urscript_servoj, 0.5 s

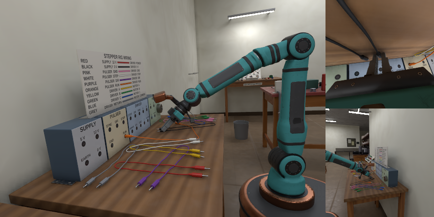R joints -31 -8 124 29 18 -36, 595 355 17, 55 50 -67, -67 74 0, 11. Camera 3 1161 310, 58 -80 -18, -81 -57 -9
servoj([-0.5353, -0.1327, 2.1702, 0.5033, 0.3141, -0.6230])
rq_move(229)

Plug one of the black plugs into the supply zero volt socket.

servoj([-0.5505, -0.1662, 2.1361, 0.3397, 0.3556, -0.4205])
rq_move(255)
